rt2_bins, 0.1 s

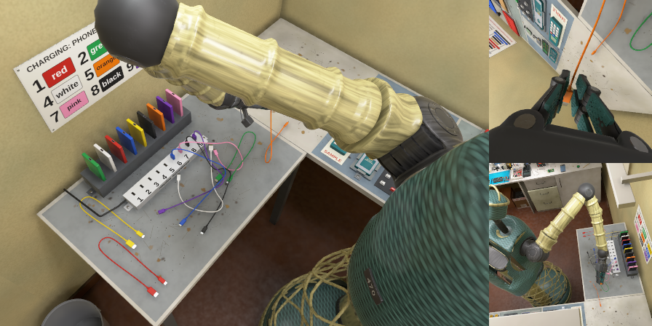R 211 -630 243, -73 -31 -60, 65 -59 -48, 15. Camera 506 108 1117, -17 -51 -84, -98 20 7

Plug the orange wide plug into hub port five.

0 136 127 126 138 143 143 243
